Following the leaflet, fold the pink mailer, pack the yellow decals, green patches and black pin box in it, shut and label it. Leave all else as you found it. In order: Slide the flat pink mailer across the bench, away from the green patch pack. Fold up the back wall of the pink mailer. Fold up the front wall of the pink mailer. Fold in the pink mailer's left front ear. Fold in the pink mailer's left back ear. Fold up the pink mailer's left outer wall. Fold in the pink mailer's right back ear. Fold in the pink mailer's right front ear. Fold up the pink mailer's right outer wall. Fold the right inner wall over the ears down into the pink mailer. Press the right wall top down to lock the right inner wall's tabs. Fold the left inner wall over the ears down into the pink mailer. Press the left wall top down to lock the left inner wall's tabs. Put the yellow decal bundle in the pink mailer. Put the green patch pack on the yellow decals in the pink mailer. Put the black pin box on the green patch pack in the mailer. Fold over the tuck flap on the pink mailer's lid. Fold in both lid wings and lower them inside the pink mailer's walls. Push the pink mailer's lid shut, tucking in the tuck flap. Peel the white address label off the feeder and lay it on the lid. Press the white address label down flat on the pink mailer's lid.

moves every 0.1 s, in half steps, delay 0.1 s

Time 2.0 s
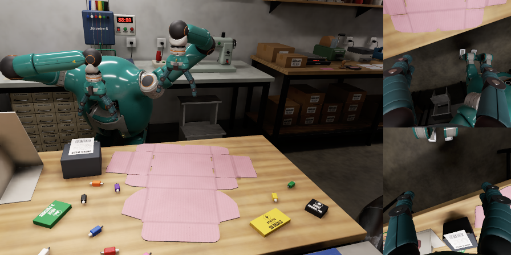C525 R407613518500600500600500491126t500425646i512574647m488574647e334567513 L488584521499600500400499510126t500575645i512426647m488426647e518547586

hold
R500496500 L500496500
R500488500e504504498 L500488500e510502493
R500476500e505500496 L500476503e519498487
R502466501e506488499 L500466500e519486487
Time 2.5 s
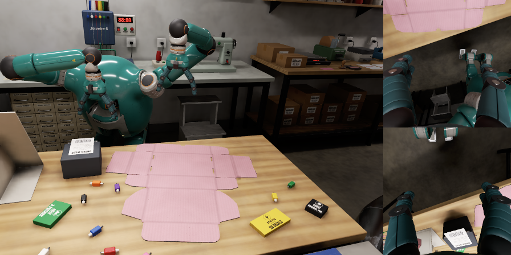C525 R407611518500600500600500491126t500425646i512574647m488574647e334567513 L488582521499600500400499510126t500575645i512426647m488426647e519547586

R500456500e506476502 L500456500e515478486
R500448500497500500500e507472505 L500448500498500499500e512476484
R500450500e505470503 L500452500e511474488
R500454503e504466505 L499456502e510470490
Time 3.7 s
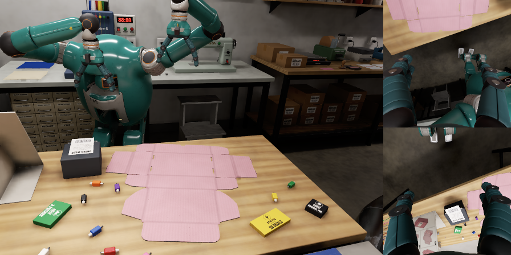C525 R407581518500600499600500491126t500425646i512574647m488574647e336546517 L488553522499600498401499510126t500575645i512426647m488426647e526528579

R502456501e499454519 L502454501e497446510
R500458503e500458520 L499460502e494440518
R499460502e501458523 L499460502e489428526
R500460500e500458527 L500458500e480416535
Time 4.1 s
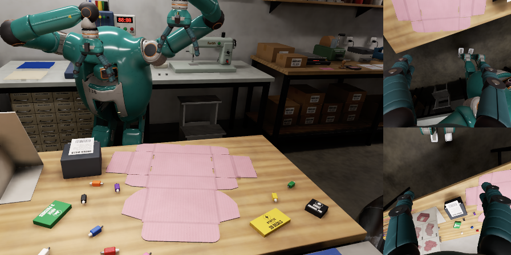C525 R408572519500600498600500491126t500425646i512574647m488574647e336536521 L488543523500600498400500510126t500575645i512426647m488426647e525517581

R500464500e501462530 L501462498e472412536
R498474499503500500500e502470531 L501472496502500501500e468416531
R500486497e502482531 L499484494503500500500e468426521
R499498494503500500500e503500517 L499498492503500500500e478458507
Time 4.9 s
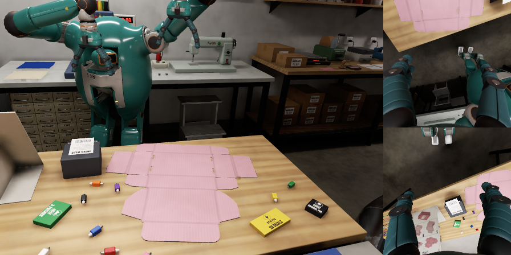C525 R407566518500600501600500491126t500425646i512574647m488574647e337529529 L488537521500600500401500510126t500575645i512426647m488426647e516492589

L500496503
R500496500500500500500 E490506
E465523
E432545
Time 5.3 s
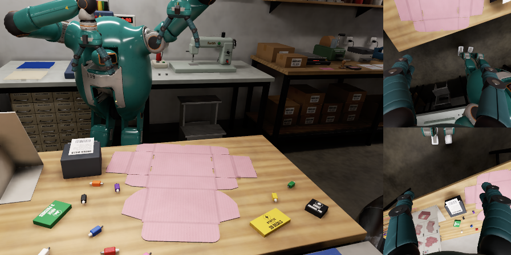C525 R407565518500600500600500491126t500425646i512574647m488574647e337529529 L488537521500600500401500510126t500575645i512426647m488426647e516492589

E401565
E384576
E384576
E402564
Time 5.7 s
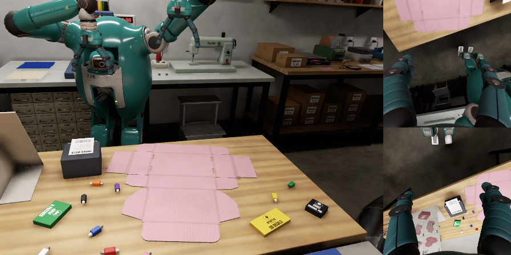C525 R407565518500600500600500491126t500425646i512574647m488574647e337529529 L488536521500600500400500510126t500575645i512426647m488426647e516492589

E435542
hold
hold
hold
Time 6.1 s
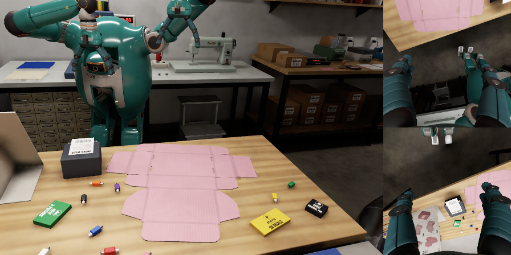C525 R408565518500600500600500491126t500425646i512574647m488574647e337529529 L488536521500600500400500510126t500575645i512426647m488426647e516492589

hold
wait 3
B500501501
B501504503
B501508505
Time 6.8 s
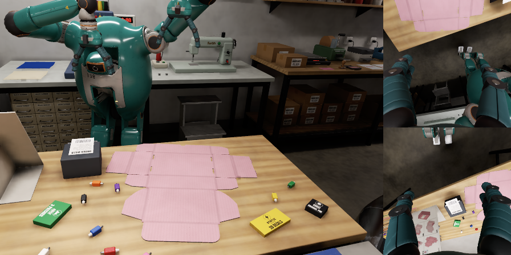C525 R408565518500600500600500491126t500425646i512574647m488574647e337529529 L488536521500600500400500510126t500575645i512426647m488426647e516492589

B501512507
B501516509
B502520511
B503523513
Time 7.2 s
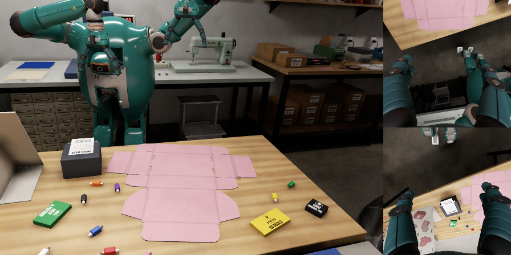C525 R416565517500600500600500494126t500425646i512574647m488574647e343529527 L496536522500600500400500507126t500575645i512426647m488426647e521492590

B503525515
B503528516
B503530518
B503533519
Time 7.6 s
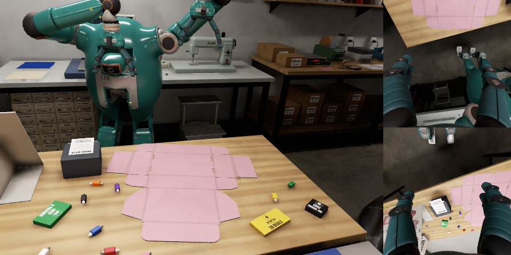C525 R431565515500600500600500498126t500425646i512574647m488574647e358529523 L511536524500600500400500503126t500575645i512426647m488426647e533492594

B503535520
B504536521
B504537523
B504538523
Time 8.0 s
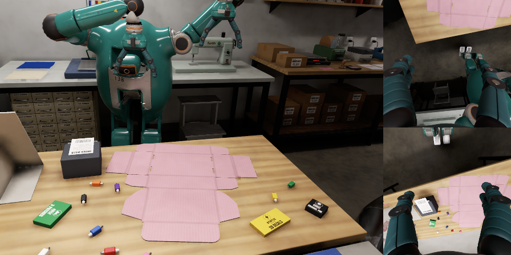C525 R452565515500600500600500505126t500425646i512574647m488574647e378529518 L531536529500600500400500497126t500575645i512426647m488426647e548492599

B503539523
B503540523
B504539523
B504538522
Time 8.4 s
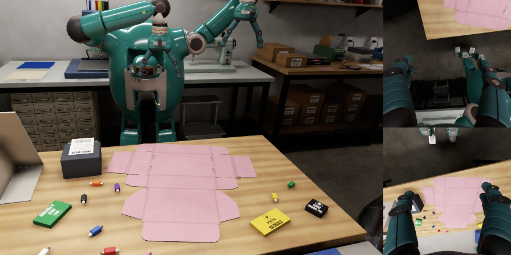C525 R475565516500600500599500512126t500425646i512574647m488574647e401529514 L553536536500600500401500490126t500575645i512426647m488426647e565492607

B504537522
B503536521
B503535521
B503533519
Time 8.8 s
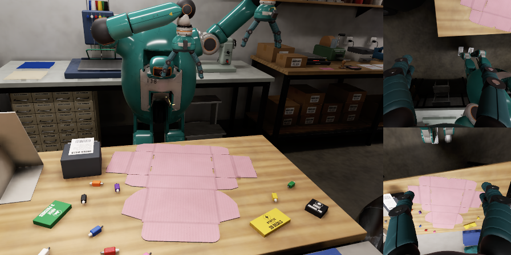C525 R497565518500600500598500518126t500425646i512574647m488574647e423529511 L574536543500600500401500483126t500575645i512426647m488426647e581492615

B503530518
B503527516
B503525515
B503522513
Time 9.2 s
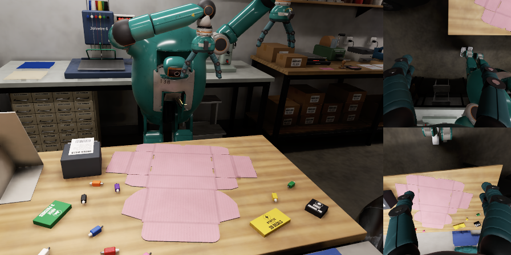C525 R514565521500600500597500523126t500425646i512574647m488574647e442529510 L590536550499600500402500478126t500575645i512426647m488426647e594492622

B502519511
B501515509
B501512507
B501508504
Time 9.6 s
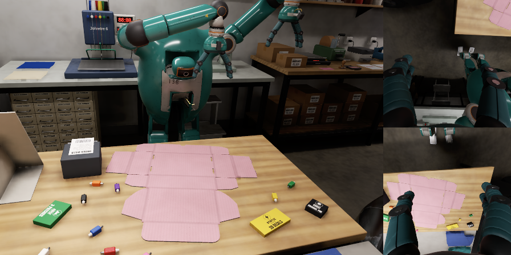C525 R524565523500600500597500526126t500425646i512574647m488574647e454529510 L599536554499600500403499475126t500575645i512426647m488426647e602492627

B501504502
hold
hold
hold
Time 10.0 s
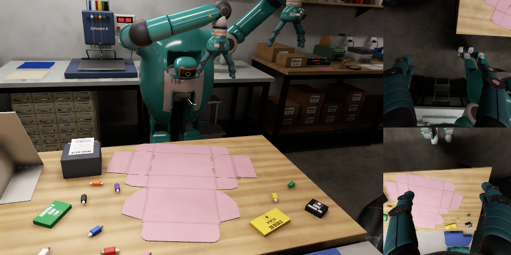C525 R527565524500600500596500527126t500425646i512574647m488574647e457529510 L601536555499600500403500474126t500575645i512426647m488426647e604492629

hold
hold
R500500500
hold
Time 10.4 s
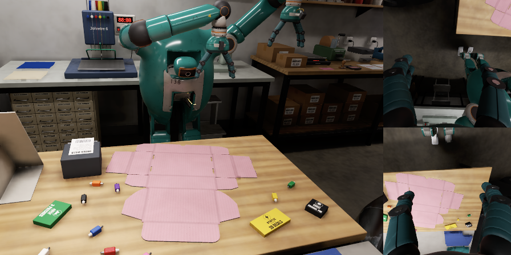C525 R527565524500600500596500527126t500425646i512574647m488574647e456529510 L601536555500600500403500474126t500575645i512426647m488426647e603492629

hold
hold
L501502498497498503500
L500506492494496507500
L502508486491494510500
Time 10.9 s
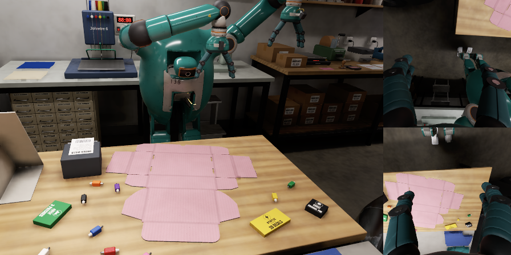C525 R527565524500600500596500527126t500425646i512574647m488574647e456529510 L601536555499600499403499474126t500575645i512426647m488426647e604493629

L503510482488490515500e515518506
L502512476482486522500e520524510
L500514469478484527500e526532511
L500514463477480531500e530540510
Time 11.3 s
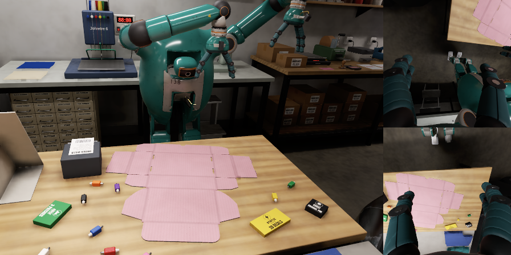C525 R527565524500600500596500527126t500425646i512574647m488574647e456529510 L601539550485598487408482467126t500575645i512426647m488426647e607497630

L502516455476478535500e533548507
L502514447475476541500e536556505
L501512440473472547500e536562503
L501508434473468553500e537570502
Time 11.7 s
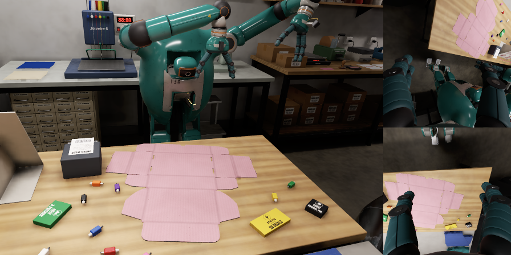C525 R527565524500600500596500527126t500425646i512574647m488574647e456529510 L600541539463586466424451458126t500575645i512426647m488426647e614506631

L503506428474466559500e537578493
L505506421477466562500e537582487
L507506413480464567500e533588478
L506506406483464572500e529590468
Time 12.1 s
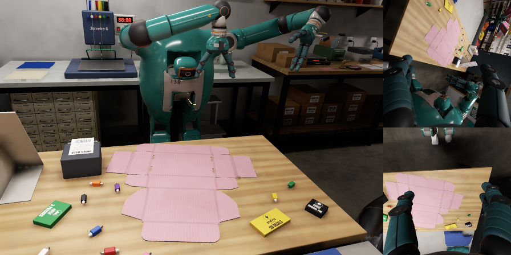C525 R527565524500600500596500527126t500425646i512574647m488574647e456529510 L601542523442556441466418455126t500575645i512426647m488426647e622522630

L509510403488464575500e520592462
L506516400493464579500e515592452
L501526395499466582500e507592444
L494538391505468584500e499592434
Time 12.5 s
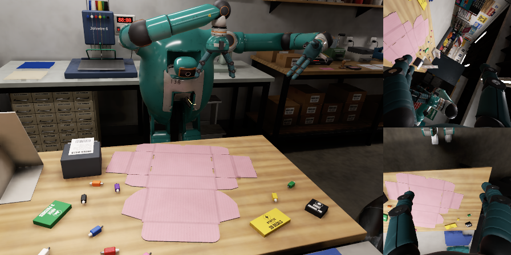C525 R527565524500600500596500527126t500425646i512574647m488574647e456529510 L602543501440516422529413460126t500575645i512426647m488426647e627542621

L482548388511472584500e490586427
L466562385520474582500e480584418
L448572385524478579500e470580411
L426580389529480576500
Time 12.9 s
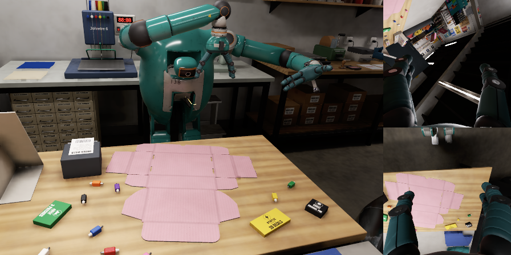C525 R527565524500600500596500527126t500425646i512574647m488574647e457529510 L597554476455492411580453463126t500575645i512426647m488426647e625561605

L404592394536484574500
L381596404540486567500
L361600415542488559500
L352600427547488550500
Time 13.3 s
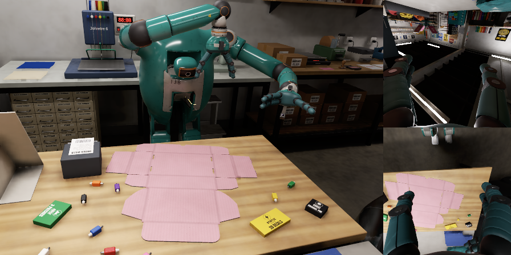C525 R527565524500600500596500527126t500425646i512574647m488574647e457529510 L579571456467495406594503467126t500575645i512426647m488426647e614575584

L362598436550484536500e424510405
L394586447551482518500e430492415
L434574462548486500500e442476431
L461560475544490491500e455466444
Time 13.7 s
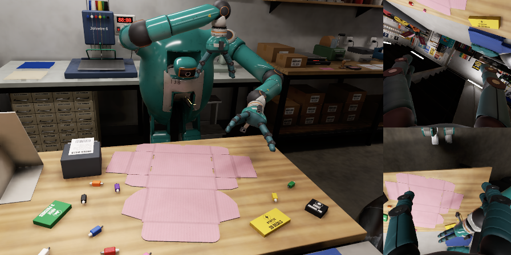C525 R527565524500600500596500527126t500425646i512574647m488574647e457529510 L549595441477525406591539488126t500575645i512426647m488426647e598578564

L471550486540492488500e461464452
L472546495539496487500e464466457
L473538501539500487500e465466462
L471530507537502487500
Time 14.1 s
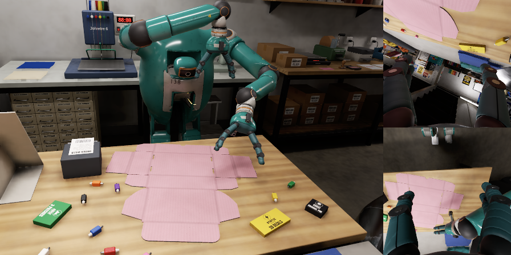C525 R527565524500600500596500527126t500425646i512574647m488574647e457529510 L542607439484553417595532502126t500575645i512426647m488426647e589572553

L472526513534504488500
L473520518529506491500
L474516518527506493500
L476510519525506492500e474472481
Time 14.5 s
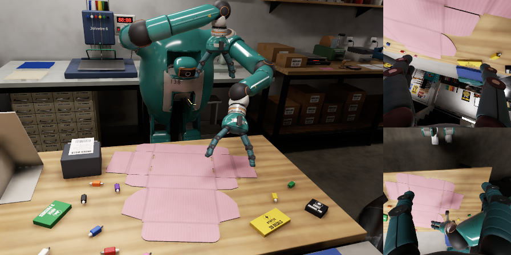C525 R527565524500600500596500527126t500425646i512574647m488574647e457529510 L536612442486573433597524505126t500575645i512426647m488426647e582565547

L476508519520508493500e477472484
L484504514516506494500e481480487
L486504513514506495500e484488490
L489504511511504497500e488490493
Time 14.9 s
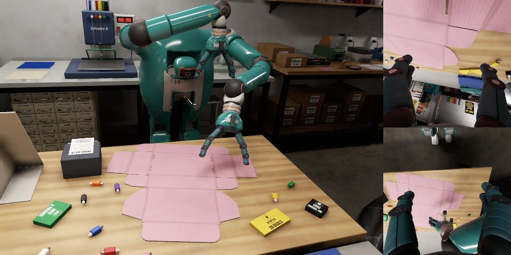C525 R527565524500600500596500527126t500425646i512574647m488574647e456529510 L532614446487581443598519504126t500575645i512426647m488426647e577560544

L492500506506502500500
L497498503504502501500
L499500502
hold
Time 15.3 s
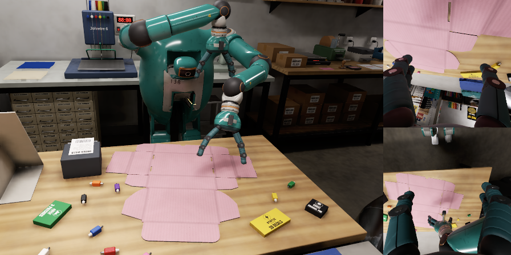C525 R527565524500600500596500527126t500425646i512574647m488574647e456529510 L530614448486585449598518502126t500575645i512426647m488426647e575559543

hold
R480512489498502499500e471490492 L498518499
R457526474495504497500e437476487 L498534501
R434538462493506496500e413484485 L497538503502500499500
R423542455491506494500e405506485 L498526501
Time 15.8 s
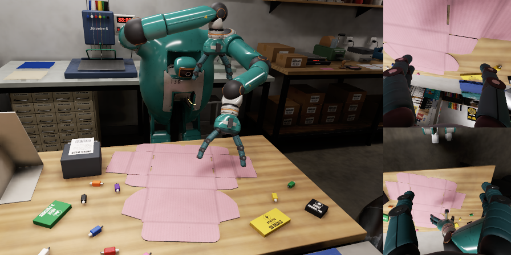C525 R523568521501600499597499525126t500425646i512574647m488574647e450527508 L530618448486585449598518502126t500575645i512426647m488426647e575561543

R423550446491506494500e405526485 L498516501
R429554440491508494500
R437550434489508495500
R443550427489508495500
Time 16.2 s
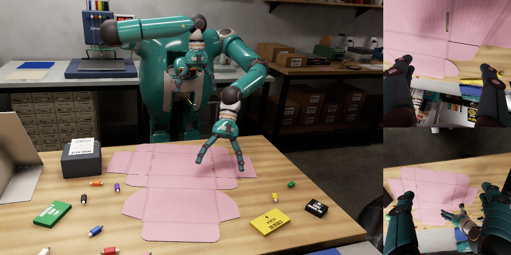C525 R507578510506600492598496520126t500425646i512574647m488574647e430531505 L530622449486585450598517502126t500575645i512426647m488426647e574563542

R450552423491508495500
R453552419491508495500
R456552418489506495500e450540507
R455552420489506493500
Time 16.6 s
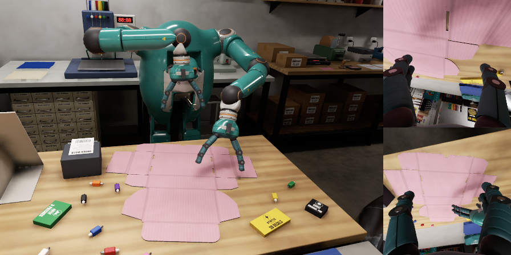C525 R496589493509598484599493515126t500425646i512574647m488574647e416537506 L530622448486585450598517502126t500575645i512426647m488426647e574563543

R453552421489508493500
R450554423489508495500 L500502500
R450556425489508495500
R447554428489508493500
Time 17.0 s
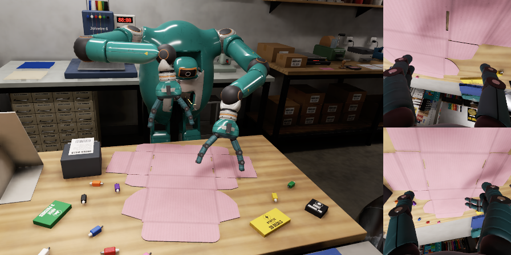C525 R487599477512597477599490511126t500425646i512574647m488574647e406545508 L530622448486585450598517502126t500575645i512426647m488426647e574563543

R445554427489508493500
R445554427491506495500
R446554430491506495500
R450550433489508493500
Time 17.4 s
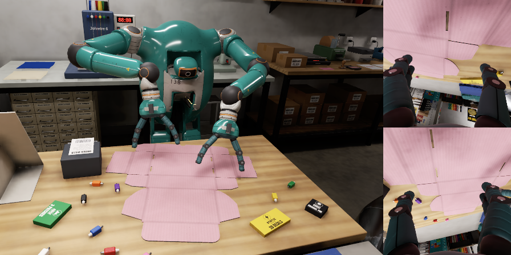C525 R474613459515594469599486506126t500425646i512574647m488574647e399552511 L530622448486585450598517502126t500575645i512426647m488426647e574563543

R460540448491506495500
R474526466495504497500
R488514484
R497504495498500499500
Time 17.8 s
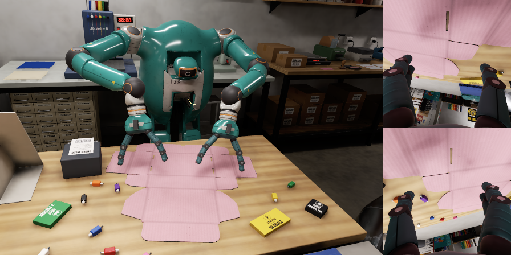C525 R466621448517591463598483502126t500425646i512574647m488574647e396556513 L530622448486585450599517502126t500575645i512426647m488426647e574563543

hold
R500500500
L500500500
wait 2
R504516501 L504516501
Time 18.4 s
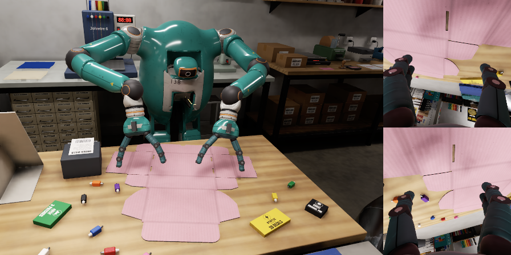C525 R465622447517591463598483502126t500425646i512574647m488574647e396557513 L530622448486585450598517502126t500575645i512426647m488426647e574563543

R508532502 L506532502498500499500
R508540502e511514497 L505542503496500501500
R504536501 L503536503
R502530501500500500500 L503530503496498499500
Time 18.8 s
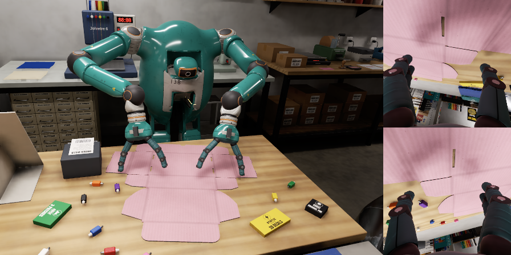C525 R466626447517591463598483502126t500425646i512574647m488574647e398559513 L531627449486585449599517502126t500575645i512426647m488426647e574566544

R499526502 L499524502496498499500
L500514500
R498510501
hold
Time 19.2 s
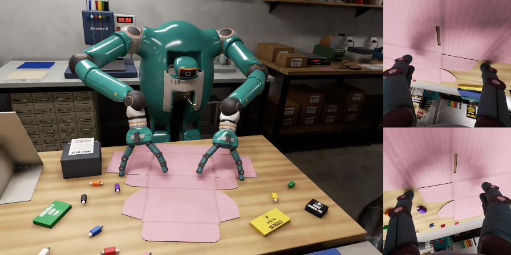C525 R467631447517591462599483502126t500425645i512574647m488574647e399561513 L531632449487583446598517503126t500575645i512426647m488426647e574569544

hold
R503506505 L495504505
R510506511 L491504512501500502500
R517504521503498497500 L494502523512500503500
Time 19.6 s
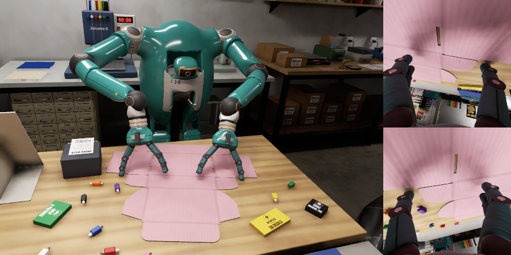C525 R467632447516591462599484503126t500424645i512574647m488574647e399561513 L531632449488583446599516502126t500576645i512426647m488426647e574569544

R522502527505496495500t500503501 L501502529522500502500t500498501
R522502527505494495500t500504502 L507502535522498504500
R522502525505494497500t500505502 L514502539515494504500t500497501
R523504529504492499500 L520504543507492504500
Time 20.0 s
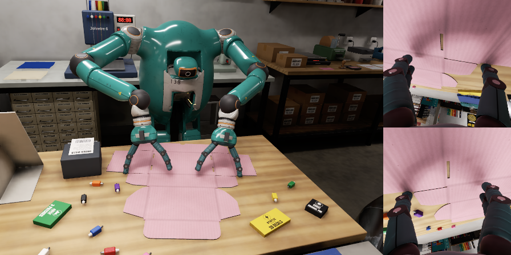C525 R470632452517592465598483505126t500422644i512574647m488574647e399561513 L530632455487589455599516504126t500576645i512426647m488426647e575567544

R527504532504492499500t500506503 L523504545503492503500
R526502534505492497500 L524506550503492503500e551496526
R528502534505492497500t500506503 L525506552503490503500
R528502534505492497500t500507502 L527506555505490503500
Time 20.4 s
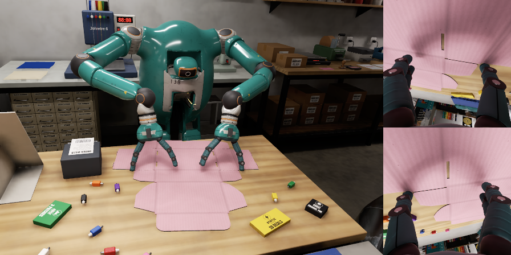C525 R475632458519593468598484511126t500423645i512574647m488574647e400562512 L535632464489590457598516509126t500574646i512426647m488426647e584567549

R530504537507492498500 L527506555507492504500
R530504537507492498500 L525506552509492505500
R531504537505492497500 L525506552511492505500
R530504537505492497500 L524506550511492505500t500500501
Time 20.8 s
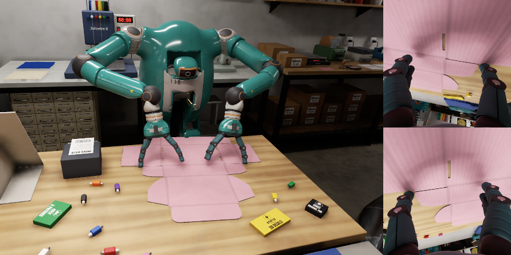C525 R481631465520594472597484516126t500425645i512574647m488574647e402562512 L540632475491591460597516515126t500574646i512426647m488426647e593566554

R528504534505492497500 L524508548511492505500
R525504529505494497500 L524508544509494505500
R526504528505494497500t500505502 L522508541509494505500t500499500
R522504525505494497500 L519508538509494505500t500500499
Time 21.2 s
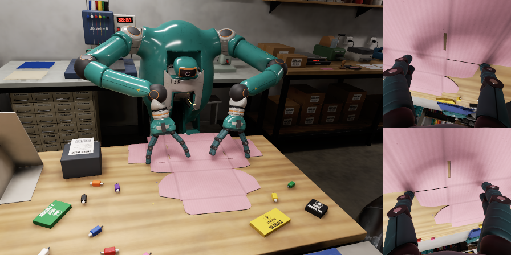C525 R486631472521594475596484521126t500425645i512574647m488574647e404563511 L545632485492593465597516520126t500575646i512426647m488426647e600565559

R520504524502494499500 L518508534507494504500
R518504519502494499500 L515506529505494505500
R516504517503496497500t500505503e505498497 L512506524505494505500
R510508509 L508510517
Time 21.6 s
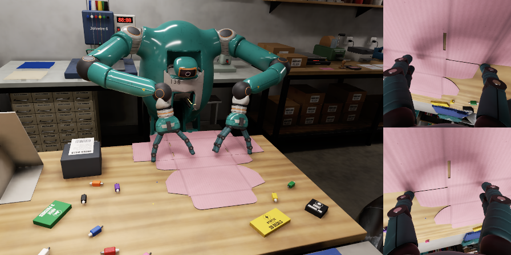C525 R490632476522595477595484525126t500425645i512574647m488574647e407563510 L548632492492595468596516524126t500575645i512426647m488426647e604564563

R505510505 L504512507
hold
R501510502t500507502
R501510502503500497500 L503512503t500499501
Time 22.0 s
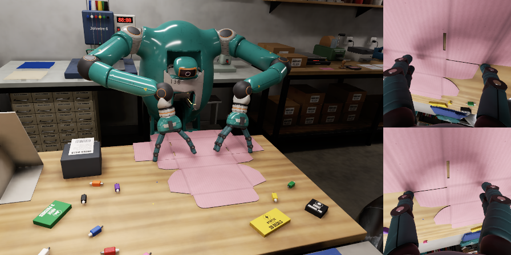C525 R491632477522595477595484526126t500424646i512574647m488574647e408563510 L549632493492595469595516525126t500575645i512426647m488426647e604564564

hold
hold
R500508506 L502508507503498505500
R499506510505500495500 L499506512
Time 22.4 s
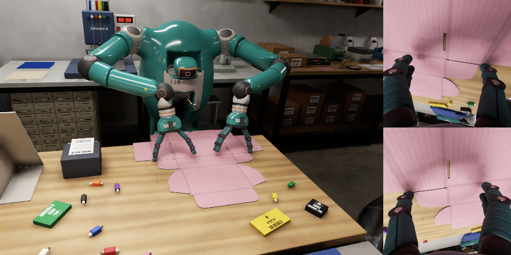C525 R491632477521595477595485526126t500424645i512574647m488574647e408563510 L548632493493595469596516525126t500575646i512426647m488426647e604564564

R496504515t500507502 L496504515503498505500
R495504519505500495500 L495502519503498505500
R493504519505500497500t500506502 L493502517503500505500
R494506515505502497500 L494502513503500505500
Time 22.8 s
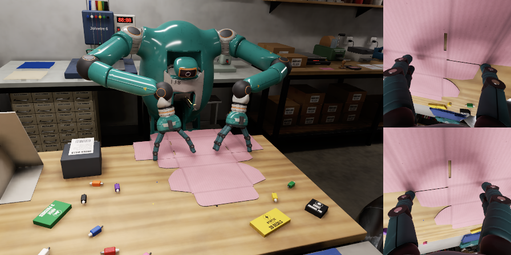C525 R491631479522595479595484527126t500427646i512574647m488574647e406562510 L548632496492595471595516526126t500576645i512426647m488426647e605564564

R495506509t500503502
Rt500502501 L497504503t500497501
hold
Rt500501500
